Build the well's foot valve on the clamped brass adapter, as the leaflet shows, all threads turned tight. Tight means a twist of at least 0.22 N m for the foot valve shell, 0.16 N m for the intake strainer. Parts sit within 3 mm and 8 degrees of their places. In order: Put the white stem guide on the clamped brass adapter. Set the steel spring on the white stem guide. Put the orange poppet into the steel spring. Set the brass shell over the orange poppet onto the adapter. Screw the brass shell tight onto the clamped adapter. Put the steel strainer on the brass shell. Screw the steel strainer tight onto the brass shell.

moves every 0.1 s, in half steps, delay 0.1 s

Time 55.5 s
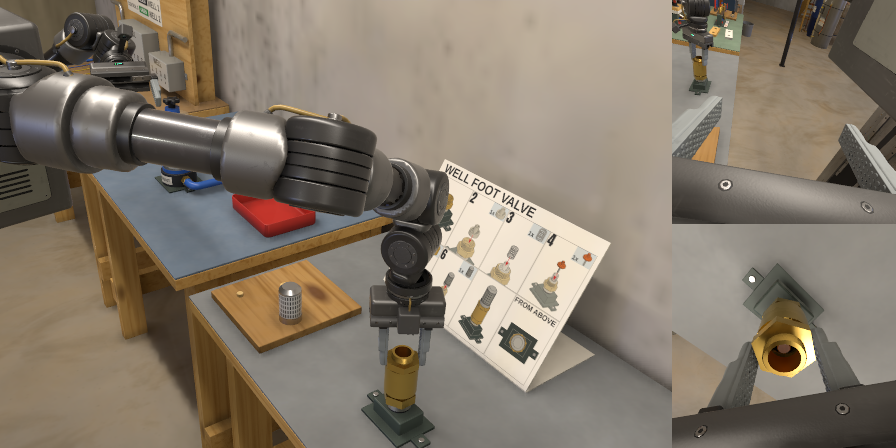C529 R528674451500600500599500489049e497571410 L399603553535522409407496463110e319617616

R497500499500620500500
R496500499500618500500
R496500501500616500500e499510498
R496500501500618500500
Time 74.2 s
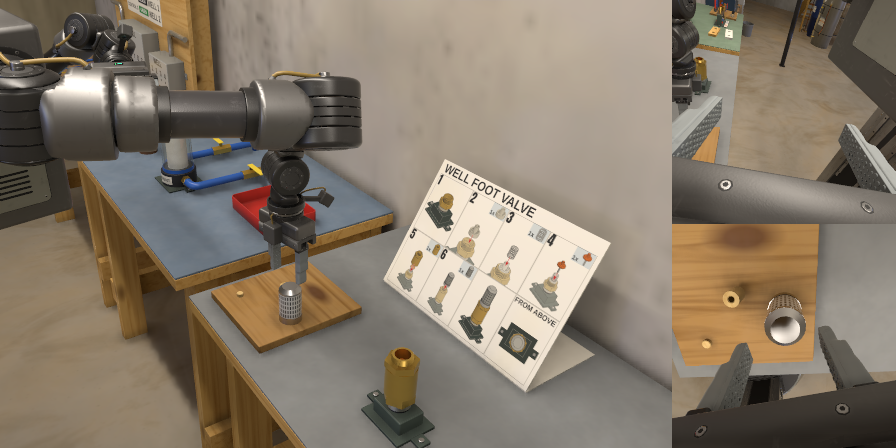C529 R479675514501600500570500428063e497576464 L399603553535522409407496463110e319617616

R500510500
R502526499
R504542499
R504552501
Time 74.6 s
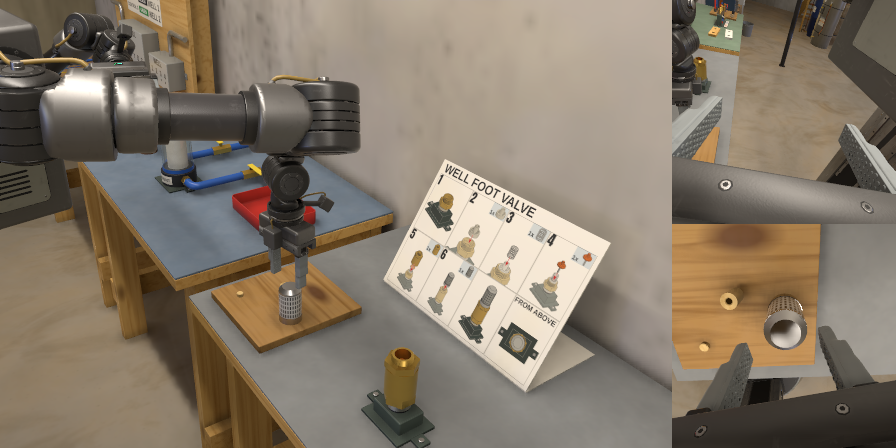C529 R479678514501600500570500428063e496578465 L399603553535522409407496463110e319617616

R502556499
R500550500
R498538501
R498524501
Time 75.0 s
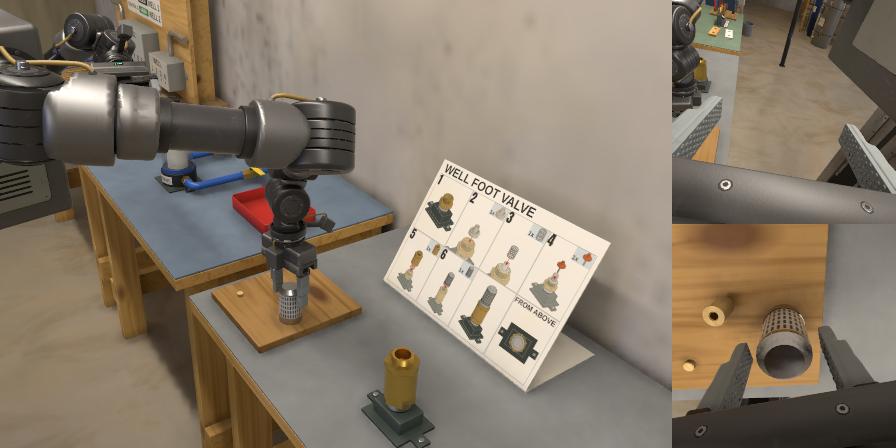C529 R479690514500600500570500428063e494587466 L399603553535522409407496463110e319617616

R500512500
hold
hold
R500498500500500500460
R500498500500500500460
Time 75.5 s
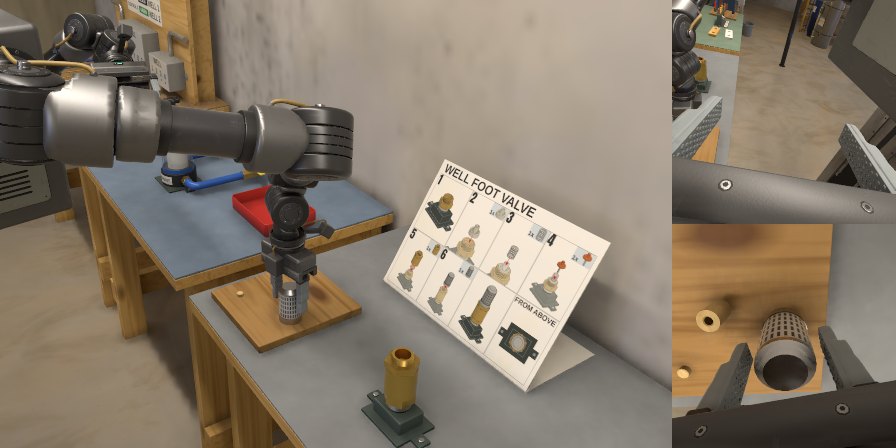C529 R479692514501600500570500428063e494588466 L399603553535522409407496463110e319617616

R500500500500500500460
R499500498500500500460
R499500498500500500490
R500500500500500500490
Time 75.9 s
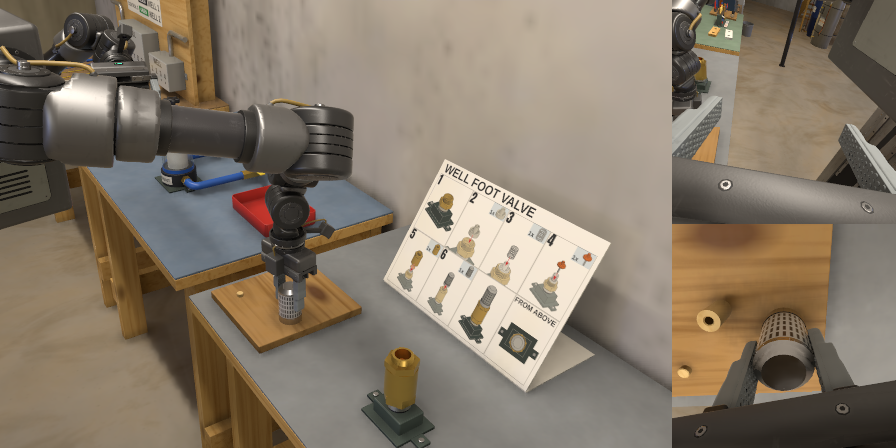C529 R479692514501600500570500428044e494588466 L399603553535522409407496463110e319617616

R500500500500500500490
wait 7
R502502499
hold
R502502499500500500500
hold
